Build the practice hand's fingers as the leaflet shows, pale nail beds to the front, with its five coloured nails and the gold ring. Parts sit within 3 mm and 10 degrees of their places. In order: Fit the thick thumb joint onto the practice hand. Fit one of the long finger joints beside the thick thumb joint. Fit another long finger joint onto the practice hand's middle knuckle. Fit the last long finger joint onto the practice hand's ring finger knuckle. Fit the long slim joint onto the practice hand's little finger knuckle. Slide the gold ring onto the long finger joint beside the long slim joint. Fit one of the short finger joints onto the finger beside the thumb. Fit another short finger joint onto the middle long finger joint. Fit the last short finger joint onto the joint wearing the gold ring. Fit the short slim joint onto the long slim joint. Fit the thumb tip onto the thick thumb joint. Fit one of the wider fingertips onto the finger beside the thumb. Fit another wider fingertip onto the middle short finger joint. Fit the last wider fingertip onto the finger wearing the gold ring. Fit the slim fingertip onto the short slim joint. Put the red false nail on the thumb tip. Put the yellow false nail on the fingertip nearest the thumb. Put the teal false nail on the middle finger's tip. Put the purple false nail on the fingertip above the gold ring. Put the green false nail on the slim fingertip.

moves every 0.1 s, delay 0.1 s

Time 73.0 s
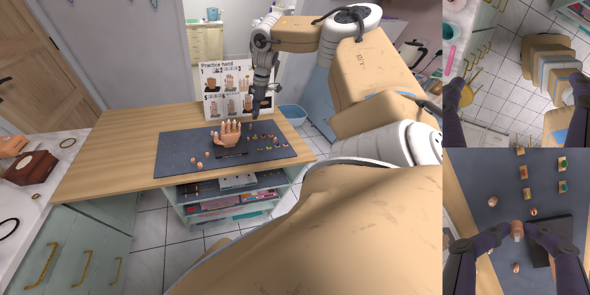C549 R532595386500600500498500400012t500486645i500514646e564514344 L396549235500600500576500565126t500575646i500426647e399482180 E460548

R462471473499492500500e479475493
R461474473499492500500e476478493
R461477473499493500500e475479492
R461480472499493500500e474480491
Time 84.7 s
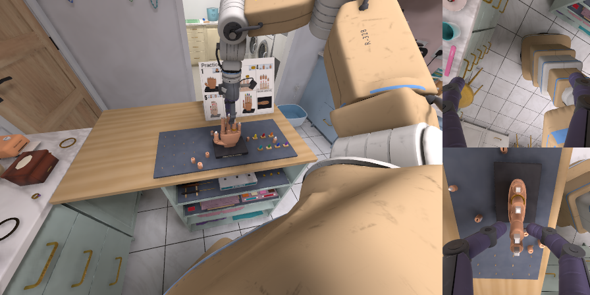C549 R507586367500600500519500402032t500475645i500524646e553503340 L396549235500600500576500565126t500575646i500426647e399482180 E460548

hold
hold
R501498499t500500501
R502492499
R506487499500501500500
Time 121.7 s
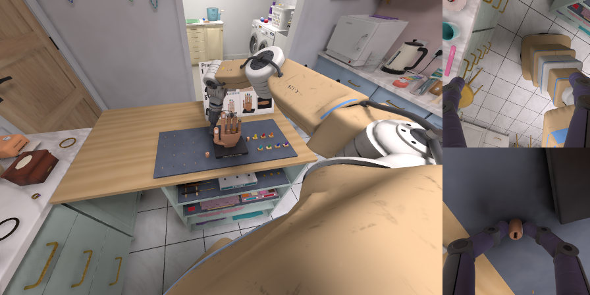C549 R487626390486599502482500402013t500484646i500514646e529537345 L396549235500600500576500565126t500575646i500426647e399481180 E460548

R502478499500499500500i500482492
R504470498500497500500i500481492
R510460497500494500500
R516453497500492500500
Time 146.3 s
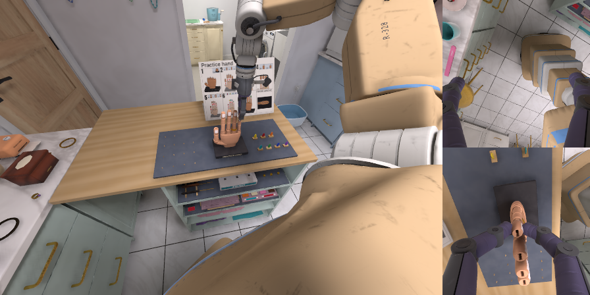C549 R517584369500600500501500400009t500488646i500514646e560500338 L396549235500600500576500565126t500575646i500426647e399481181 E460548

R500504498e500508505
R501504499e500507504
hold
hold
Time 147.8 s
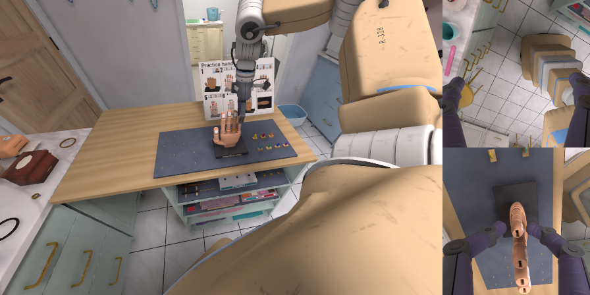C549 R517586369500600500501500400024t500479646i500520647e561502339 L396549235500600500576500565126t500575646i500426647e399482180 E460548

R512495504500499500500
R525510510500497500500
R535523515500495500500
R539530518500494500500e522527508
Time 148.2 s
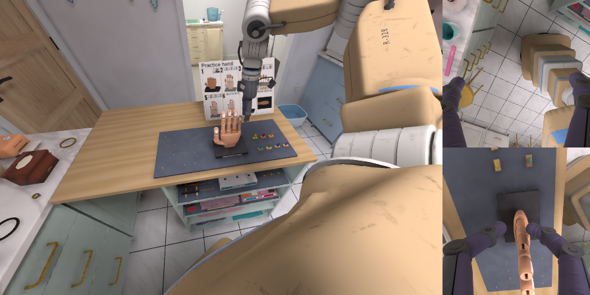C548 R526589373500600499505499400024t500479646i500520647e567505340 L396549235500600500576500565126t500575646i500426647e399482181 E460548

R540532518501494500500e523532508
R540534518501494500500e521532506
R538534517501494500500e515529505
R536535516501494500500e513529504
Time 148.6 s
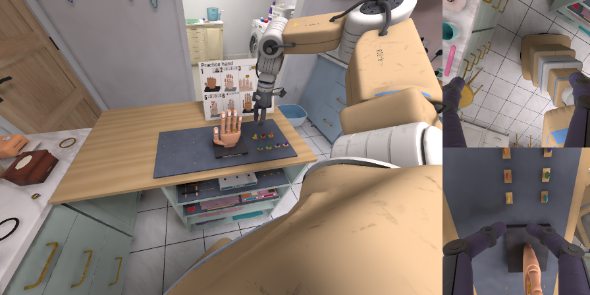C549 R542604381500600499514499401024t500479646i500520647e575518342 L396549235500600500576500565126t500575646i500426647e399481180 E460548

R530532513501495499500e509529504
R522528509501497499500e505523503
R513518504501498500500e501514502
Re500505501
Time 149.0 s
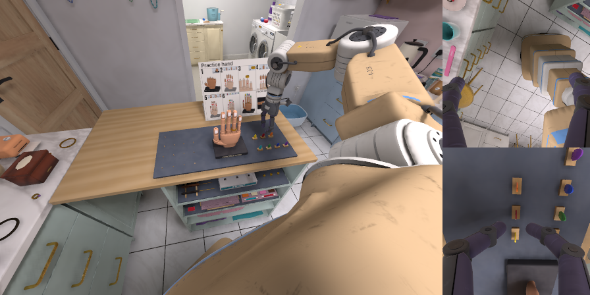C549 R552616385500600499519499402024t500479646i500520647e578527343 L396549235500600500576500565126t500575646i500426647e399482180 E460548

hold
hold
R500499499
hold
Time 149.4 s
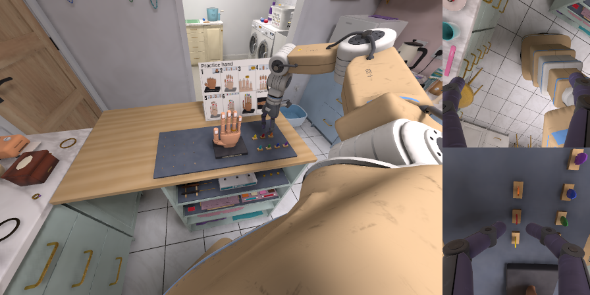C549 R552617386500600500519500402024t500479646i500520647e579528343 L396550235500600500576500565126t500575646i500426647e398482180 E460548

R499500498t500505500i500495500
R498506498
R497512498t500505500i500495500e495509503
R498514498t500505500i500495500e495512503
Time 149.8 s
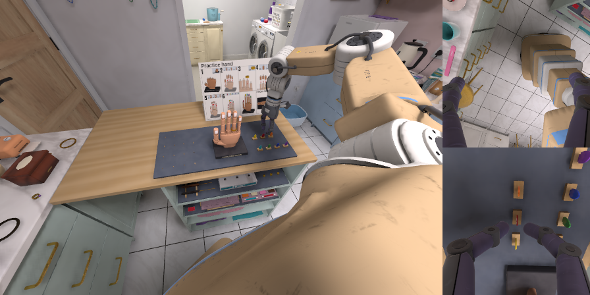C549 R551620386500600500519500402015t500484646i500515647e578529344 L396550235500600500576500565126t500575646i500426647e398482180 E460548

R499512498t500505500i500495500
R500508498t500505500i500495500
R500504498t500505500i500495500
R500501498t500505500i500495500
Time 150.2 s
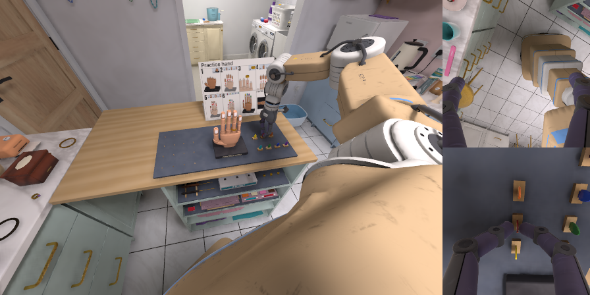C549 R551624385500600500519500402003t500491646i500510647e578532344 L396549235500600500576500565126t500575646i500426647e399482180 E460548

Rt500505500i500495500
Rt500502499i500496498
Rt500506496i500489494
Rt500511493i500482490
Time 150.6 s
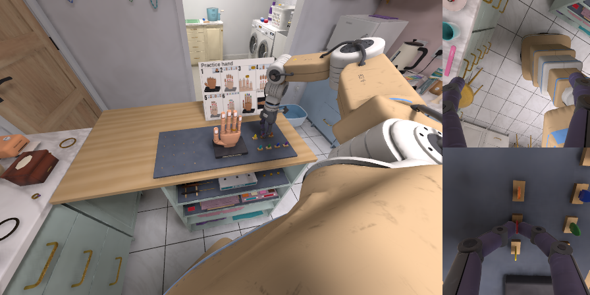C549 R551624385500600500519500402000t500493646i500508646e578532344 L396549235500600500576500565126t500575646i500426647e399482181 E460548

R500497499t500512494i500482491
R499493499
R499487499
R497480500
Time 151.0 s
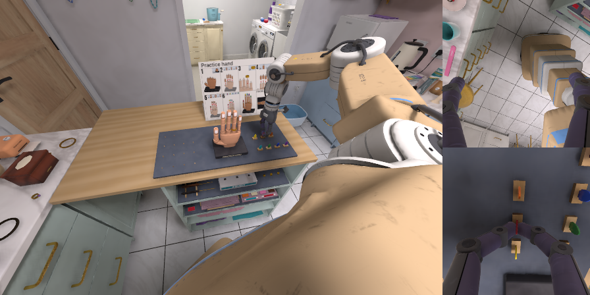C549 R551622386500600500519500402000t500494645i500507646e578531344 L396549235500600500576500565126t500575646i500426647e399482180 E460548

R492474503
R482468507
R472464511
R464463512e456479508
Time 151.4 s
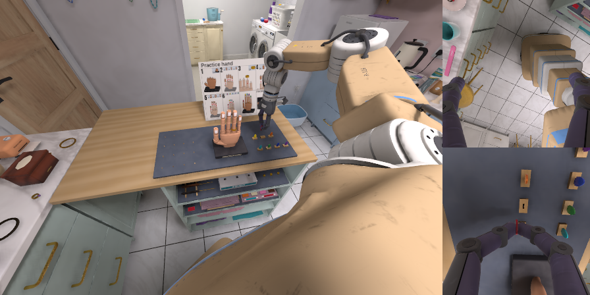C549 R544610389500600500519500402000t500494645i500507646e572525345 L396549235500600500576500565126t500575646i500426647e398482180 E460548

R460465511
R456465508
R454468502
R454471497e449485496
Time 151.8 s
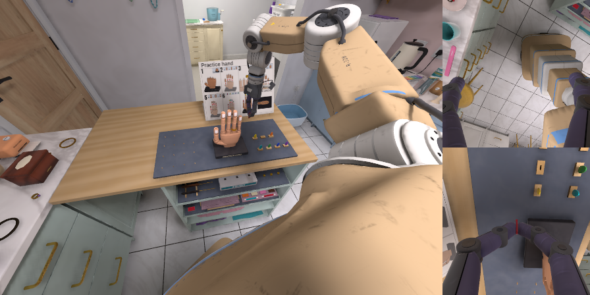C549 R527596393500600500519500402000t500494645i500507646e553518346 L396549235500600500576500565126t500575646i500426647e399481180 E460548

R452471492e450484492
R453473485e458482489
R454477478e467484488
R457480472e476483488
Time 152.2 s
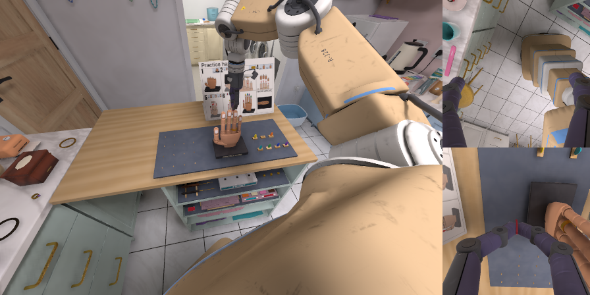C549 R507586388500600500519500402000t500494645i500507646e537510342 L396549235500600500576500565126t500575646i500426647e399481180 E460548

R460484466e483485489
R464490461e491485490
R469496458e495489493
R477503461e498495497
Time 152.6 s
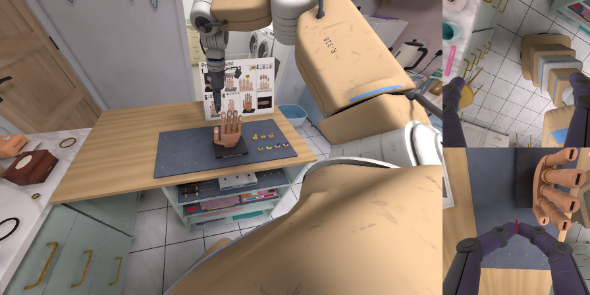C549 R492582373500600500519500402000t500494645i500507646e534504338 L396549235500600500576500565126t500575646i500426647e399481180 E460548

R484509467
R492514478499501501500
R497515488
R500510494
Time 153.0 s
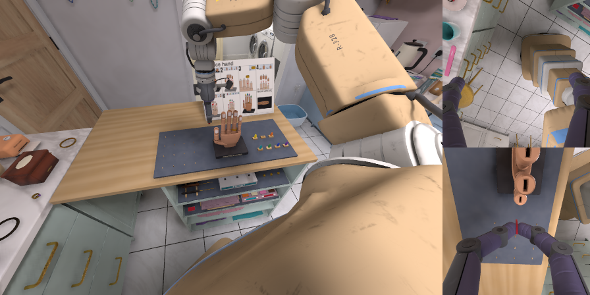C549 R487587363500600500518500402000t500494645i500507646e535505339 L396549235500600500576500565126t500575646i500426647e399482181 E460548

hold
hold
R501499499
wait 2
R501500499
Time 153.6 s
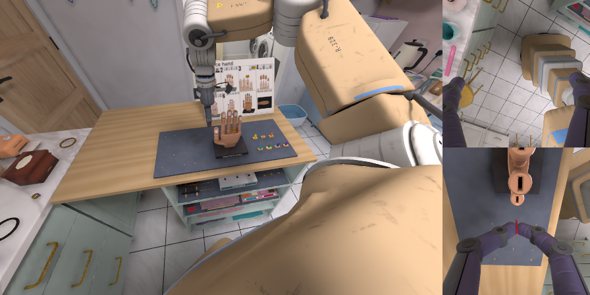C549 R487588363500600500518500402000t500494645i500507646e535506340 L396549235500600500576500565126t500575646i500426647e399482180 E460548

hold
hold
R503499500
R509500501
